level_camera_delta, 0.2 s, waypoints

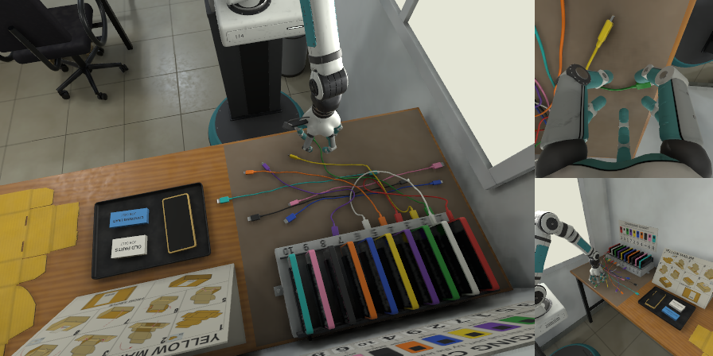R 142 744 443, 5 100 -1, 62 -2 79, 62, tips 0 -39 147, 37 -12 147, 23 31 147, -23 31 147, -37 -12 147. Base. Camera 1599, -2 92 39, 100 2 0

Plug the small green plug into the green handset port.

R504488497498500495501t500500500i499500500m500499500r499500500l500501500 B500500500
